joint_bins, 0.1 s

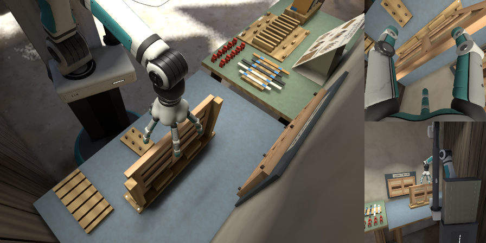R joints -24 14 97 1 67 2, 537 216 348, 2 3 -100, 93 37 3, 158, tips 0 -91 146, 85 -28 146, 53 73 146, -53 73 146, -85 -28 147. Torso joints 649. Base. Camera 845 70 934, -46 27 -85, 44 89 5

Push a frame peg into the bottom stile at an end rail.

129 127 129 129 128 123 253 128 132 128 125 129 128 126 125 128 130 125 128 130 129 128 128 128 128 128
